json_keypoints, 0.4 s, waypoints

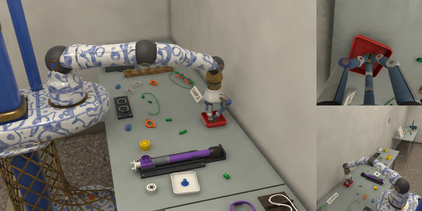R 655 -131 27, 0 1 -100, -96 27 0, 8, tips 0 -12 146, 10 6 146, -11 5 146. Base. Camera 47 -1231 819, 26 82 -50, 94 -33 -5
{"arm": {"points": [655.2, -132.1, 147.1, 668.5, -134.7, 27.1, 641.9, -127.4, 27.1], "thumb": [0.0, -11.8, 146.1], "index": [9.9, 5.8, 146.4], "middle": [-10.8, 5.5, 146.2]}, "base": [0.0, 0.0, 0.000]}

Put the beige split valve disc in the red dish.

{"arm": {"points": [655.3, -132.1, 145.8, 671.3, -135.5, 25.8, 639.2, -126.7, 25.9], "thumb": [0.0, -14.6, 146.2], "index": [12.3, 7.0, 146.6], "middle": [-13.9, 7.0, 146.4]}, "base": [0.0, -0.1, 0.000]}
